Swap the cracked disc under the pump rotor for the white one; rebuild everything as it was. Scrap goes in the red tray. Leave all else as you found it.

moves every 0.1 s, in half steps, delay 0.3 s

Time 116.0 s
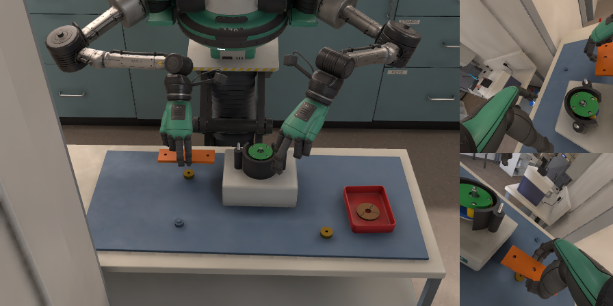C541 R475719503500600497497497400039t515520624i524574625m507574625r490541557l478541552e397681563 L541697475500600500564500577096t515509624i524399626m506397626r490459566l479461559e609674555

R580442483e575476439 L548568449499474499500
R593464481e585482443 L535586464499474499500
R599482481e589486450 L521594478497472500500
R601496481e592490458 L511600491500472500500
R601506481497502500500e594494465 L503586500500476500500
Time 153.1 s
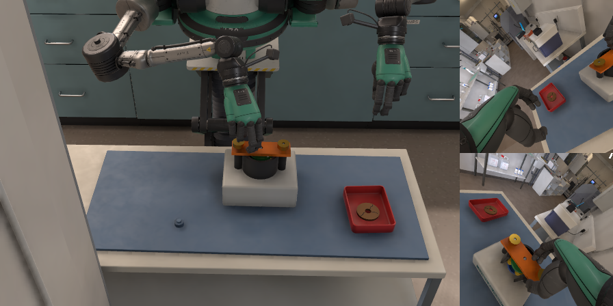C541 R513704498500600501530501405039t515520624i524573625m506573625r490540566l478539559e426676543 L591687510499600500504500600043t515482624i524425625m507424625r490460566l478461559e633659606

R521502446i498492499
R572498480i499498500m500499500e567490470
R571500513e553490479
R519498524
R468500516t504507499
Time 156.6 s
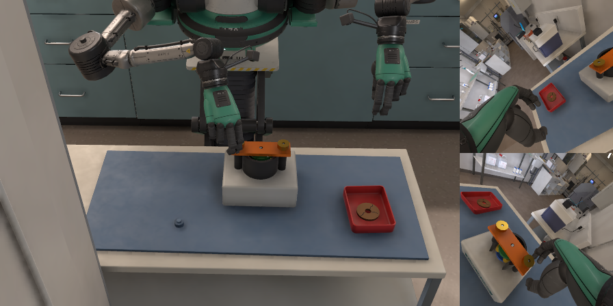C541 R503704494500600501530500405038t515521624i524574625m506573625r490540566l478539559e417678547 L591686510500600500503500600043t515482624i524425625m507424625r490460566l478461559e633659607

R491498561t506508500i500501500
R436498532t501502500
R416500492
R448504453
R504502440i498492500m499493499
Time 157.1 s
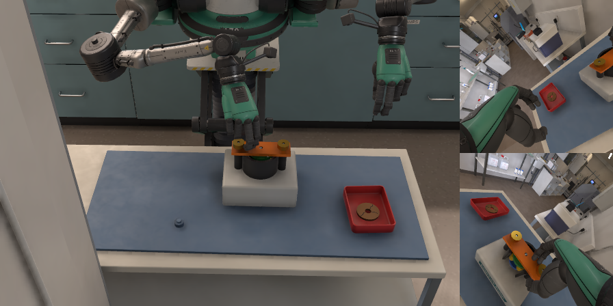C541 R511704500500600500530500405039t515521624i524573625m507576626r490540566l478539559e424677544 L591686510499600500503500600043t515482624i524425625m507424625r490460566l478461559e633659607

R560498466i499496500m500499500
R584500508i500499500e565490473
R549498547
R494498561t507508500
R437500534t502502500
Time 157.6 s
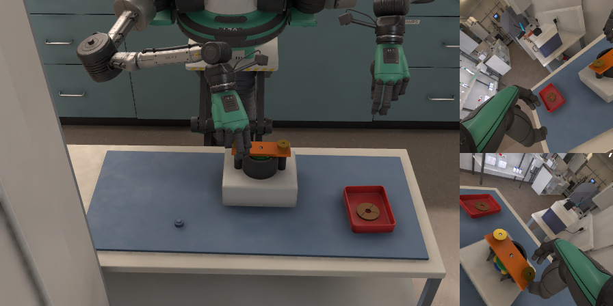C541 R509704492500600501530501405043t508515624i524573626m506572625r490540566l478539559e423677544 L590686510500600500504500600043t515482624i524425625m507424625r490460566l478461559e633659606

R416500492
R448502453m498492498
R503502439m499492498
R560498466m500499500
R584500508e565490473
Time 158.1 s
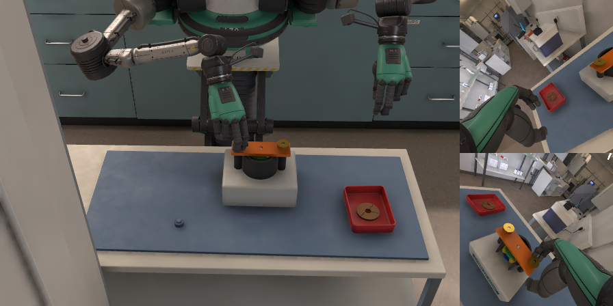C541 R503704497500600500530500405043t515521625i526580626m507576626r490540566l478539559e418677547 L591686510499600500503500600043t515482624i524425625m507424625r490460566l478461559e633659607

R551500548
R494498561t509508500
R437500534t502502500
R416498492t500501500
R450502454t499500500m498491498
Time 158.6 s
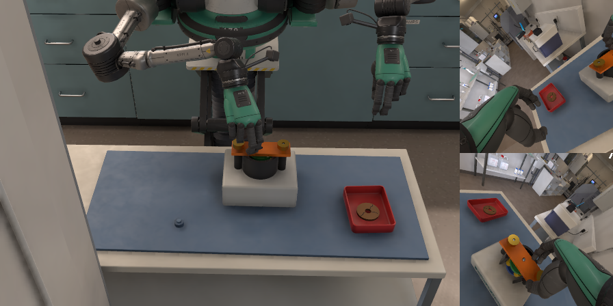C541 R513704497500600501530501405039t515519625i524573626m506573626r490540566l478539559e427676543 L591686510499600500504500600043t515482624i524425625m507424625r490460566l478461559e633659607

R502502438m499492498
R560500466m500498500
R581500505m500501500e565490473
R537500525m500501500
R481498520t507509500
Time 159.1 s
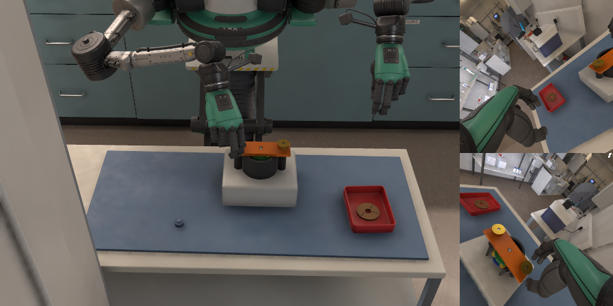C541 R505704491500600501530501405038t515520625i524574626m506572625r490540566l478539559e420677546 L590686510500600500503500600043t515482624i524425625m507424625r490460566l478461559e633659607

R462502511t502503500
Rt500501500
hold
R503498500
hold
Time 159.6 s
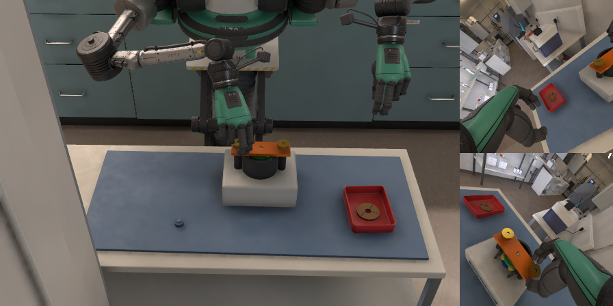C541 R508705495500600500530500405038t516521625i524573626m506573625r490540566l478539559e422677545 L591686510500600500503500600043t515482624i524425625m507424625r490460566l478461559e633659607

hold
Rt500506500i500494500m500495500
Rt500512500i500488500m500489500
Rt500508500i500491500m500491500
Rt500506498i499498499m500499499r500500499
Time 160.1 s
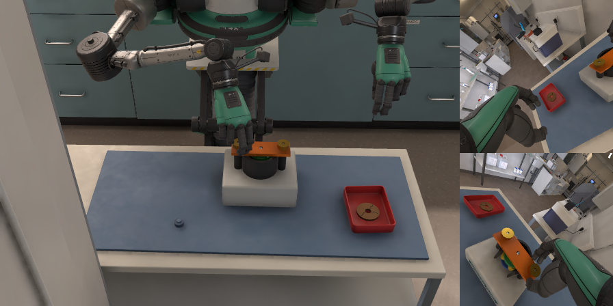C541 R508705495500600501530500405037t515521625i524573626m506573625r490540566l478539559e422677545 L591686510500600500503500600043t515482624i524425625m507424625r490460566l478461559e633659607

R500500500t501514495i499497498m500498498r500500497l501501498
Rt502523492i499493497m500493496
R500500497500516500500t503523492i499491497m500492496r500500497l501500497
R500498497500542500500t502524492i499489497m499490496r500500497l500500498
R500498497499560501500l500500498
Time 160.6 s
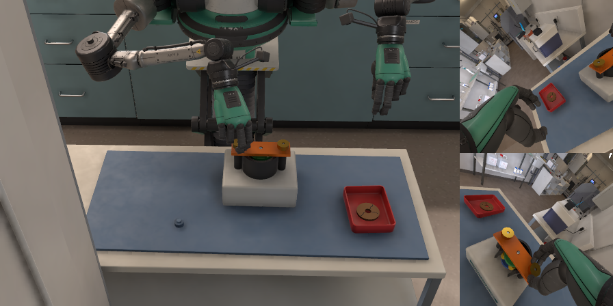C541 R508705495500600501530501405022t515528624i523564625m506566624r490540564l479540558e422677545 L591686510500600500503500600043t515482624i524425625m507424625r490460566l478461559e633659607

R500498497499566501500t504523492m499489496r500500497l500500498
R497498497499568501500t506524492l501501498e553490482
R499498499499568501500i498492497r500501497l501501498e553476482
R499498499499568501500e552458483
R500500500500500500500t508524492r500501498l500500498e500500500
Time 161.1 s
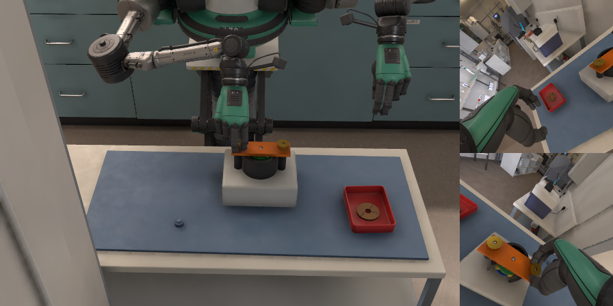C541 R508705495501600501488501401019t512529624i524562624m506565624r490540560l479540555e430677542 L591686510500600500503500600043t515482624i524425625m507424625r490460566l478461559e633659607

hold
Rt511524492m500487495r499501498l500501498
hold
hold
Rt508522492r500501500
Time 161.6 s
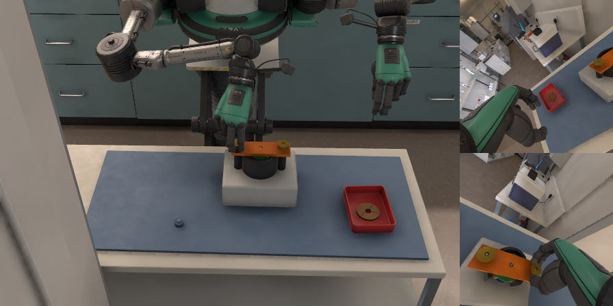C541 R509705495501600500470501405019t513530624i524562624m506566624r490541557l479541552e435675540 L591686510500600500504500600043t515482624i524425625m507424625r490460566l478461559e633659606

Rt504511497i499496499m499494498
Rt500499500i500501500m499500500r500499500
Rm500501500r500499500
Rt500499500i500502500m501502500 L500500500
Rt500499500i500502500m501502500
Rt500497500i500503500m500503500
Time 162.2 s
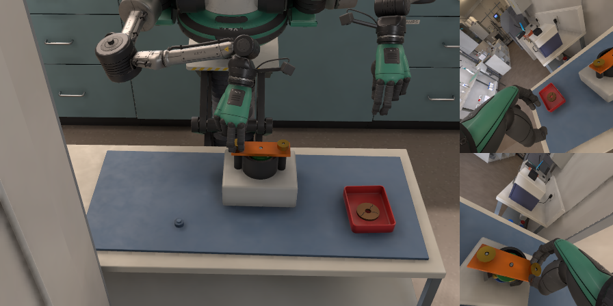C541 R509705495501600500470501405022t513528624i524562624m506567625r490542556l479542551e435675540 L591686510500600500503500600043t515482624i524425625m507424625r490460566l478461559e633659607

Rt501490500i500510501m500508501r500499504l500499501
Rt502491500m500507500r500499503l501498505
Rt502494500m500503500r500499507l500499504
Ri500503500l500499503
Rt501500500l500500502
Rr500500502
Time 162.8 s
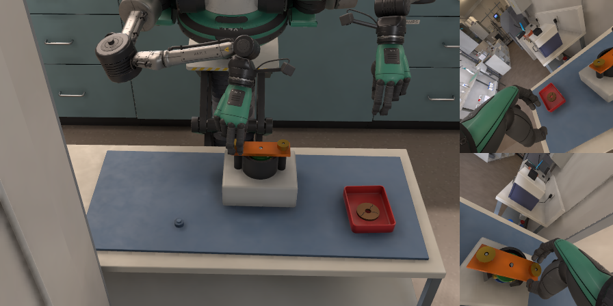C541 R509705495501600500470501405041t514519624i524573625m507575625r490540559l479540554e435675540 L591686510500600500503500600043t515482624i524425625m507424625r490460566l478461559e633659606

R499492501m500501500r500500502l500500502
R499482501
R500474500l500500502
R500472500e500478497
R494464503500496500500e487458499
R483448509500492500500e473440502
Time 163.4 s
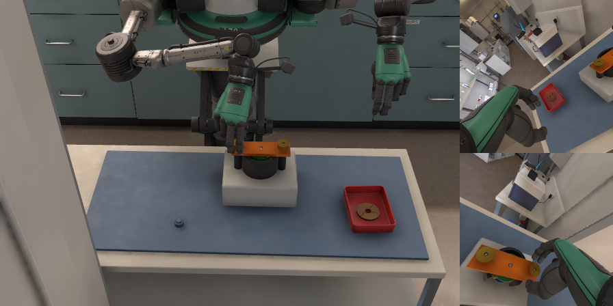C541 R508703495501600500470501405042t515518624i524575625m507575625r490540565l478540558e435674540 L591686510500600500503500600043t515482624i524425625m507424625r490460566l478461559e633659607

R465442522500488500500l501499501e449430512
R443450539501486501500e424442524
R427462550500486500500e416470533
R419480553501486501500e409498540
R420490551501486501500e415506546
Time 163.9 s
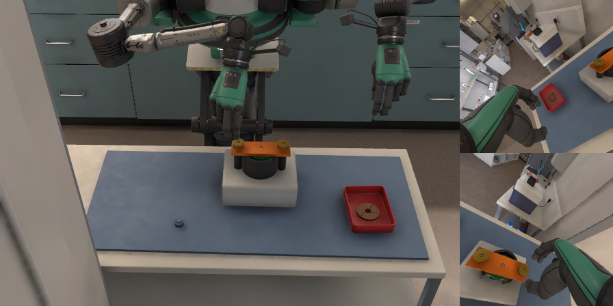C541 R505693497501600500475500403042t515518624i524575625m507576625r490540565l478540559e430662541 L591686510499600500504500600043t515482624i524425625m507424625r490460566l478461559e633659607

R426496551503486500500e418510551
R441498541503486500500e432506548
R461500526501486501500e455508535
R483500512500488500500e475508520
Re493502507
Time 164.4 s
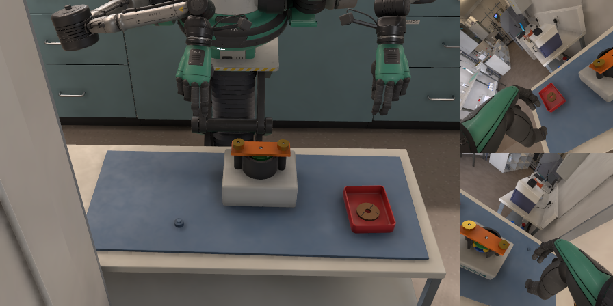C541 R485687511501600500488500401042t515518624i524575625m507576625r490540566l479539560e407659552 L591686510499600500504500600043t515482624i524425625m507424625r490460566l478461559e633659607

R500500500
hold
hold
hold
hold
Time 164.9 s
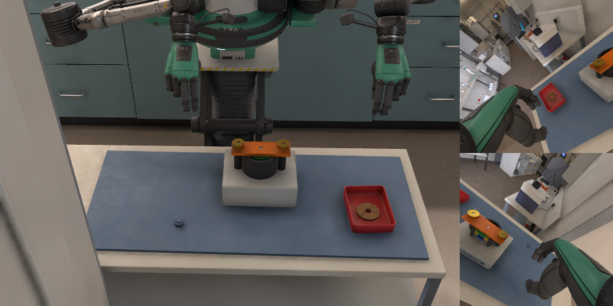C541 R480687514500600500495500400042t515518624i524575625m507576625r490540566l479539560e401660557 L591686510500600500503500600043t515482624i524425625m507424625r490460566l478461559e633659607

hold
hold
hold
hold
hold
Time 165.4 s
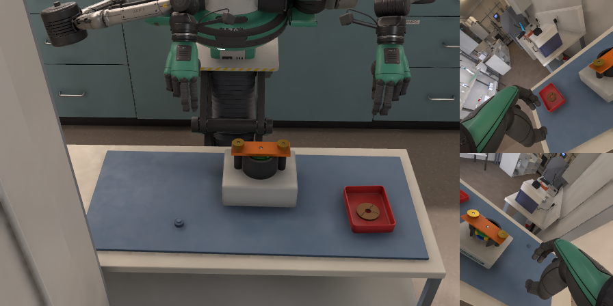C541 R480687514500600500495500400042t515518624i524575625m507576625r490540566l479539560e401660557 L591686510500600500503500600043t515482624i524425625m507424625r490460566l478461559e633659606

hold
hold
hold
hold
hold
